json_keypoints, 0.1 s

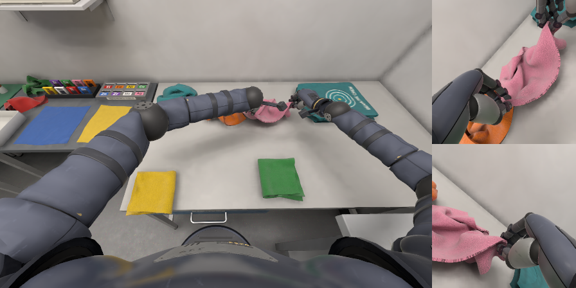R 685 -358 917, 45 10 -89, 87 18 46, 0, tips 18 47 121, 21 59 126, 4 52 123, -12 50 122, -28 52 109. L 637 -165 914, 12 -3 -99, -95 30 -13, 0, tips 18 -45 122, 22 -60 126, 3 -53 124, -12 -50 122, -28 -52 109. Base. Head 0 56. Camera 121 -1 1427, 56 0 -83, 0 -100 0
{"right": {"points": [631.5, -370.0, 1023.8, 676.4, -359.7, 912.5, 693.8, -356.1, 921.7], "thumb": [17.9, 47.2, 120.7], "index": [20.7, 59.4, 126.1], "middle": [4.5, 51.6, 123.1], "ring": [-12.2, 49.9, 121.9], "little": [-27.8, 52.3, 109.5]}, "left": {"points": [621.8, -160.5, 1033.3, 627.0, -161.7, 913.0, 646.0, -167.6, 915.5], "thumb": [18.0, -45.3, 121.9], "index": [21.7, -60.1, 126.4], "middle": [2.9, -53.0, 123.9], "ring": [-12.4, -49.8, 121.8], "little": [-28.0, -51.9, 109.0]}, "base": [0.0, 0.0, 0.000], "head": [-0.001, 0.976]}

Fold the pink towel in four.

{"right": {"points": [622.2, -368.8, 1050.6, 663.6, -361.5, 937.7, 681.4, -358.5, 946.2], "thumb": [20.9, 78.3, 100.7], "index": [19.7, 31.5, 113.1], "middle": [4.8, 44.2, 119.4], "ring": [-12.2, 49.8, 121.9], "little": [-27.6, 52.6, 109.5]}, "left": {"points": [614.2, -148.4, 1059.7, 625.3, -150.8, 939.8, 644.3, -155.8, 943.3], "thumb": [21.3, -78.9, 100.7], "index": [19.1, -32.3, 113.5], "middle": [4.9, -43.0, 118.8], "little": [-27.9, -52.5, 109.0]}}
